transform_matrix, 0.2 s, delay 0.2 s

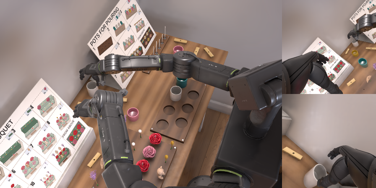R 761 -161 900, 20 0 -98, 98 1 20, 67, tips 13 0 105, 20 79 105, 6 79 105, -8 33 55, -18 32 50. L 543 119 1131, 0 0 -100, -99 17 0, 81, tips 13 10 103, 18 -89 104, 3 -90 105, -11 -90 102, -24 -88 86. Base. Camera 148 532 1993, 27 -53 -81, -91 -41 -4
right matrix: -0.007 0.980 0.201 0.761 1.000 0.007 0.001 -0.161 0.000 0.201 -0.980 0.900; gripper: 0.067; thumb: 0.013 0.000 0.105; index: 0.020 0.079 0.105; middle: 0.006 0.079 0.105; ring: -0.008 0.033 0.055; little: -0.018 0.032 0.050
left matrix: -0.171 -0.985 -0.001 0.543 -0.985 0.171 0.003 0.119 -0.003 0.001 -1.000 1.131; gripper: 0.081; thumb: 0.013 0.010 0.103; index: 0.018 -0.089 0.104; middle: 0.003 -0.090 0.105; ring: -0.011 -0.090 0.102; little: -0.024 -0.088 0.086
base: 0.000 0.000 0.000

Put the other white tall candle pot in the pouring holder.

right matrix: -0.008 0.979 0.204 0.761 1.000 0.008 0.000 -0.161 -0.002 0.204 -0.979 0.879; thumb: 0.013 0.000 0.104; little: -0.017 0.032 0.050
left matrix: -0.171 -0.985 -0.001 0.542 -0.985 0.171 0.003 0.119 -0.003 0.001 -1.000 1.131
